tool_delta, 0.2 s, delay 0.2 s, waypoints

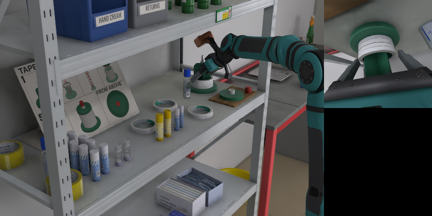R 169 659 1833, -50 73 47, -68 0 -73, 110. Base. Camera 715, 0 40 92, 100 0 0

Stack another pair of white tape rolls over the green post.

R495502464500500500500
